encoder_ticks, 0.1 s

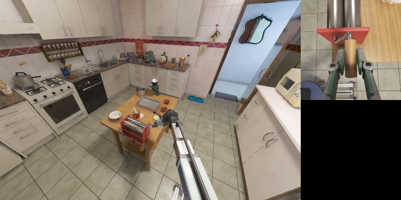R joints -32 90 70 95 33 -73 -63, 573 470 218, -2 60 -80, 100 1 -2, 22. Torso joints 686. Base. Camera 31 212 913, 72 39 -58, 48 -88 0
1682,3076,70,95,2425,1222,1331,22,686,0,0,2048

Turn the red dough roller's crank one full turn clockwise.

1700,3036,86,110,2430,1258,1291,0,686,0,0,2048
